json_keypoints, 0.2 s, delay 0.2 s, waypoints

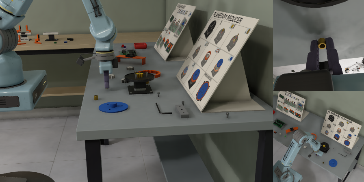R 454 -99 24, 1 0 -100, 2 -100 0, 13. Camera 469 -1267 349, 8 95 -29, 100 -9 -2
{"arm": {"points": [453.2, -98.5, 144.1, 454.0, -82.6, 24.1, 454.6, -115.2, 24.2]}}

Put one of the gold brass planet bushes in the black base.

{"arm": {"points": [495.9, -102.6, 195.1, 496.7, -93.2, 75.1, 497.3, -113.1, 75.2]}}
